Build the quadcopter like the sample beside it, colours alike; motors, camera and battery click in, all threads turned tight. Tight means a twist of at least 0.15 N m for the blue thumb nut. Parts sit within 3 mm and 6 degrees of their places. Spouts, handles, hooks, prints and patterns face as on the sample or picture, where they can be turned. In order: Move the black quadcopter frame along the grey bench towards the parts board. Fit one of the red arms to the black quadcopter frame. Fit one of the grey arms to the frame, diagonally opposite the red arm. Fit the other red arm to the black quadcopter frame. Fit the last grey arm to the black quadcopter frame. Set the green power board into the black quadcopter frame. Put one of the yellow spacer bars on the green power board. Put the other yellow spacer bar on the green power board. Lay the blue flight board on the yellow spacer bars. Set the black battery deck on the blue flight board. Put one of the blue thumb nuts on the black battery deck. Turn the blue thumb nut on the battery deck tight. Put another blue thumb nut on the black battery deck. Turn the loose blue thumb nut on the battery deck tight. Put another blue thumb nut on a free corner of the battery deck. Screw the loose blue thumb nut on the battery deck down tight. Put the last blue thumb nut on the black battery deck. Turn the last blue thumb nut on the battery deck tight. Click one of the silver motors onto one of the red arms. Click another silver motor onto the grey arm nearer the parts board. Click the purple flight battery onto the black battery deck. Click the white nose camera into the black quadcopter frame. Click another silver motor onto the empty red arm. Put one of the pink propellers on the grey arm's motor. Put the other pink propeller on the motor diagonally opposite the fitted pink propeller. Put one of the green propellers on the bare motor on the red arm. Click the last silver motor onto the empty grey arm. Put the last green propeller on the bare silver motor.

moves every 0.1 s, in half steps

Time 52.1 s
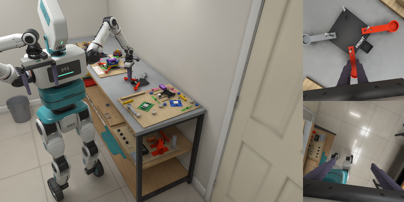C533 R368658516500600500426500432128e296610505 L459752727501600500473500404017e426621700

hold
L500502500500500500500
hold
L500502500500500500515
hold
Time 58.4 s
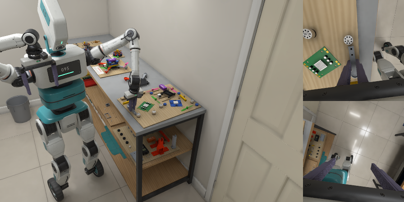C533 R368658516500600500426500432128e296610505 L472751610489598516419500441017e471627646

L501474502
L501458509500494500500
L503450515500484500500
L507458524500474500500
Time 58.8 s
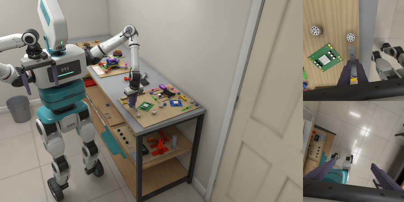C533 R368658516500600500426500432128e296610505 L472743611488598515422500437017e468623653

L509474530499466498500
L511488534499462498500
L512494535499462498500
L512496535500462500500
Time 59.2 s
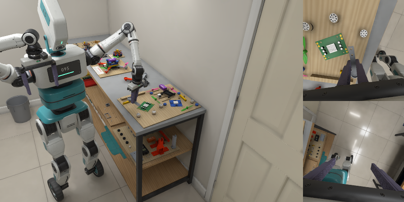C533 R368658516500600500426500432128e296610505 L474739618486599510439500420017e464622663

L511496534502462499500
L513496533501464497500
L513496533501464497500
L512496535499462498500
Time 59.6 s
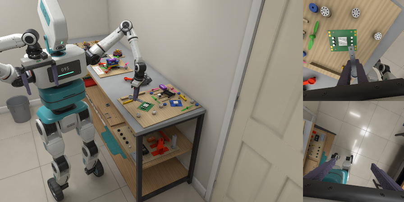C533 R368658516500600500426500432128e296610505 L477738626485599505468500405017e460621670

L513496537501462497500
L514496534501464497500
L513496533502464499500
L511496534502462499500
